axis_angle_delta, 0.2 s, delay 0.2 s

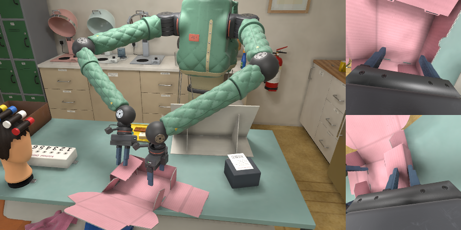R 893 -178 970, 55 11 -82, -10 -97 -20, 26. L 899 -17 947, -1 -5 -100, -99 11 0, 90. Base. Camera 1652 297 1638, -85 -27 -45, -30 95 0

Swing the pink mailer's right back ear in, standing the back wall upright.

right position: -0.1 -0.3 -1.1; rotation: -0.67 0.71 0.21 1.2; gripper: 0.0
left position: -0.2 -1.5 -4.3; rotation: -0.98 -0.20 0.00 1.0; gripper: 9.0
